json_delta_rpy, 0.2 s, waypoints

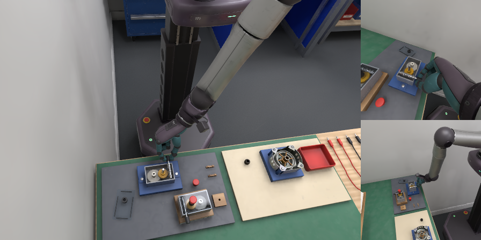R 496 -194 78, 42 -3 -91, -7 -100 0, 1, tips 16 36 124, 16 58 125, 7 45 63, -10 43 56, -22 42 51. Camera 806 -297 803, -51 21 -83, 25 97 9

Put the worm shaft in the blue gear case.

{"arm": {"position": {"x": 0.2, "y": 0.0, "z": -3.5}, "rotation": {"roll": 0.0, "pitch": -0.1, "yaw": -0.5}, "grip": 0.00, "thumb": {"thumb_x": 1.5, "thumb_y": 11.2, "thumb_z": -3.5}, "index": {"index_x": 1.6, "index_y": -10.4, "index_z": -3.7}, "middle": {"middle_x": -0.1, "middle_y": -0.5, "middle_z": 0.6}, "ring": {"ring_x": -0.2, "ring_y": -0.5, "ring_z": -0.5}, "little": {"little_x": 0.4, "little_y": 0.0, "little_z": 0.0}}}
